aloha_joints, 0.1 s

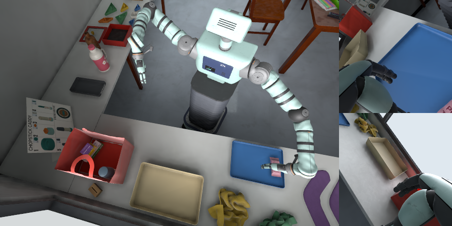R joints 74 123 -55 124 142 -64 7, 373 -352 383, 0 0 -100, 84 54 0, 73, tips 13 -4 105, 18 82 106, 4 82 105. L joints 26 72 -21 51 145 -97 -69, 418 559 73, 0 0 -100, -39 92 0, 76, tips 13 5 104, 18 -84 106, 4 -84 106. Torso joints 250. Base. Camera 797 147 1183, -32 -27 -91, -51 86 -7
[0.450, 1.249, -0.369, 0.890, 2.532, -1.693, -1.202, 0.95, 0.013, 0.005, 0.104, 0.018, -0.084, 0.106, 0.004, -0.084, 0.106, 1.297, 2.155, -0.955, 2.170, 2.485, -1.116, 0.122, 0.91, 0.013, -0.004, 0.105, 0.018, 0.082, 0.106, 0.004, 0.082, 0.105, 0.250, 0.000, 0.000, 0.000]

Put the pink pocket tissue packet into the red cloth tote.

[0.451, 1.249, -0.370, 0.891, 2.532, -1.693, -1.201, 0.95, 0.013, 0.005, 0.105, 0.018, -0.084, 0.106, 0.004, -0.084, 0.106, 1.297, 2.155, -0.955, 2.170, 2.484, -1.116, 0.122, 0.90, 0.013, -0.003, 0.105, 0.018, 0.082, 0.106, 0.004, 0.082, 0.105, 0.250, 0.000, 0.000, 0.000]
